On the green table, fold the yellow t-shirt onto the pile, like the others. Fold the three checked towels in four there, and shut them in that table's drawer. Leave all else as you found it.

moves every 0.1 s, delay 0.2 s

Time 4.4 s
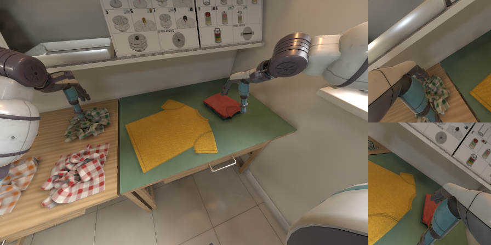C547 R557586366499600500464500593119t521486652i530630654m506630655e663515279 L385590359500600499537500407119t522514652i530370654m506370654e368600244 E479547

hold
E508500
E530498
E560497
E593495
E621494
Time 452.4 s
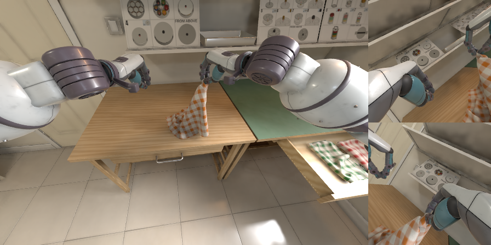C546 R523561372477586546462449577000t522552651i530571654m506571653e647571288 L461562362509586551486551415000t520449652i530435655m506435654e348551266 E491546

R505510511498500499500 L506508501498500500500t501507500i500494500m500494500
R506511511 L507509500498500500500t500503500i500497500m500498500
R508510511498500499500 L508509500498500501500t500505500i500495500m500495500
R509511510498500499500 L508509501497500501500t500502501i500498500m500498500
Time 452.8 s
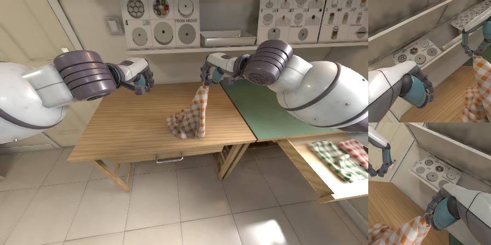C546 R525566377478588543461452578000t522552651i530571654m506571653e647572288 L464566362508587548486549414001t521453653i530431655m506431654e350553268 E491546

R510512509498500499500 L509509501497500500500t501505501i500495500m500494500
R511513508498500499500 L510510501497500500500t501502500i500498500m500498500
R514512508498500499500 L510510500497500501500t500505500i500495500m500495500e507502510
R516513508498499499500 L510510500497500501500t500501500i500499500m500499500e507499510
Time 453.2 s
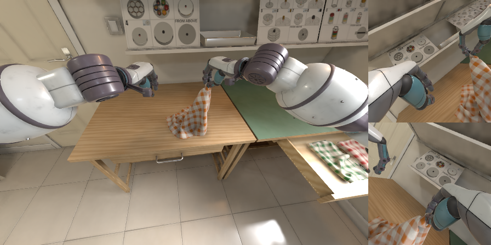C546 R529571381480589541460455580000t522552651i530571654m506571653e648572286 L467570362508589545486545412010t521457653i530427654m506427654e353554272 E491546

R518513508497499499500 L511510500498500500500t500504500i500496500m500496500
R519513508497499499500 L511510500497500500500t500502500i500498500m500498500
R519513508497499499500 L511510500497500501500t500505500i500495500m500495500
R520513507498499498500 L512510499497500501500t500502500i500499500m500499500
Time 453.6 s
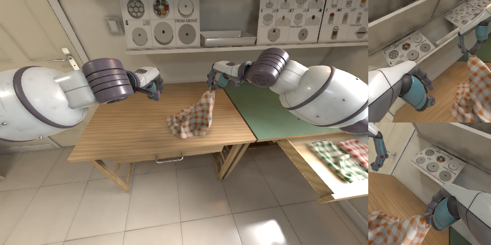C546 R536577384481591537459458581000t522552651i530571654m506571653e651571283 L472574362507591541485542410017t521461653i530423654m505423654e356555276 E491546

R520513506498499498500 L512511499497500500500t500504500i500496500m500496500
R520512505497499499500 L511511499497500500500t500501500i500499500m500499500
R517512504497499499500e508492491 L511510499t500505500i500495500m500495500
R517512503497499498500 L511510499498500501500t500502500i500499500m500499500
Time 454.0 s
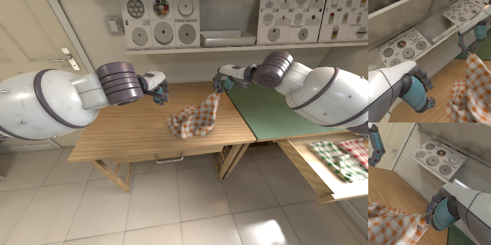C546 R545582387483593534457462582000t522552651i530571654m506571653e655569278 L477579362506593537485537409024t521464653i530420654m505420654e360557281 E491546

R516511503498499499500 L510510499497500501500t500505500i500495500m500496500
R515511503498499499500 L509509500t500501500i500499500m500499500
R514510503497499499500 L510509500498500500500t500504500i500495500m500495500e506501507
R513509502497499499500 L509508499498500500500t500501500i500499500m500498500
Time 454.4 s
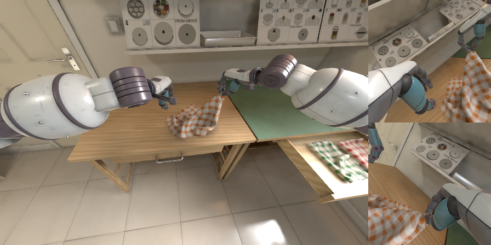C546 R552588389484594530455466582000t522552651i530571654m506571653e657566275 L481584361505594533485534407031t521468653i530416654m505416654e364559285 E491546

R512509502498499498500 L508507499498500500500t501505500i500496500m500495500
R511509502498499498500 L508508499498500500500t501502500i500499500m500499500
R511508502498499499500 L508508499t500505500i500496500m500496500
R510507502498499499500 L507507499499500501500t500506500i499494500m500494500
